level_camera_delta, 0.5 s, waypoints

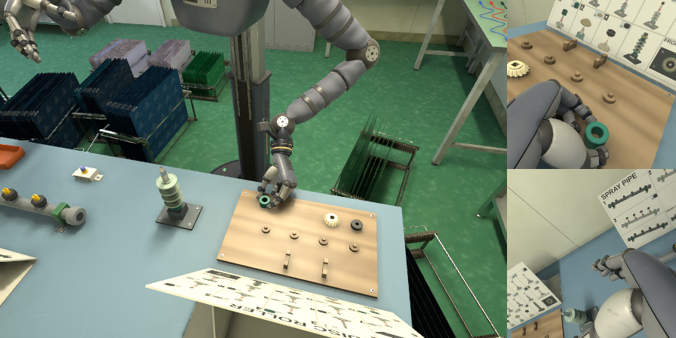R -449 241 649, 78 44 -45, -60 33 -73, 96, tips 15 -12 123, 21 106 124, 4 106 125, -13 107 122, -28 104 102. L 7 660 502, -57 69 -45, -61 0 79, 17, tips 15 -23 124, 15 -66 126, 6 -44 74, -10 -40 66, -22 -39 60. Base. Camera 676, -3 73 69, 100 4 0

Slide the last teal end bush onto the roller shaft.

R500500500500500500500 L500500500500500500483t501482495i502518494m500500497r500500497l501499498 B500500500
